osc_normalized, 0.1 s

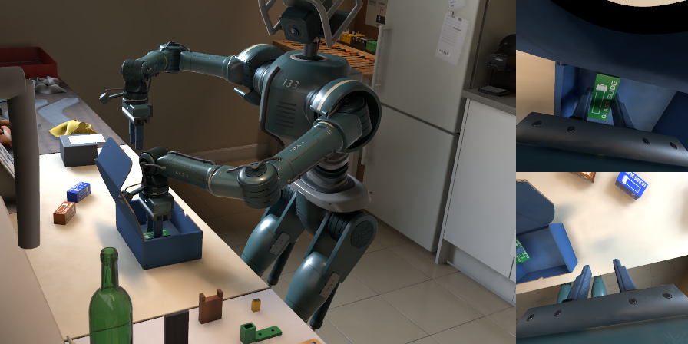R 424 -259 963, -1 0 -100, -3 -100 0, 40. L 478 34 814, 1 0 -100, -1 -100 0, 33. Base. Camera 989 1399 1602, -47 -80 -38, -87 48 6

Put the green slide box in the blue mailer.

[0.000, 0.000, 0.000, 0.000, 0.000, 0.000, 0.27, 0.000, -0.001, -0.039, 0.000, 0.000, 0.000, 0.54, 0.000, 0.000, 0.000]
